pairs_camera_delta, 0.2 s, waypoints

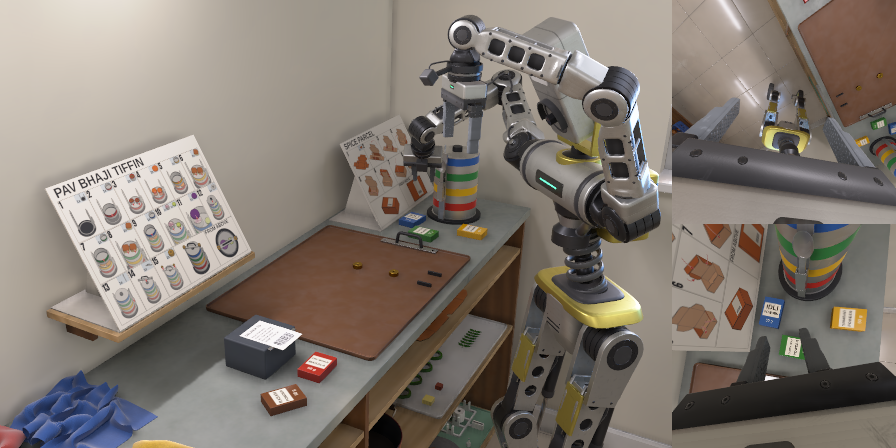R 263 -142 2257, 11 58 81, 98 7 -19, 40. L 248 -170 1505, 0 92 38, -26 -37 89, 110. Base. Camera 928, 0 -92 -38

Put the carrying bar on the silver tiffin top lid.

R: position x=-14 y=+10 z=-22 rotation rx=-4.6 ry=-9.6 rz=-3.1 grip=-1 | L: position x=+0 y=+0 z=+0 | base forward=+0 left=+0 turn_left=+0.0
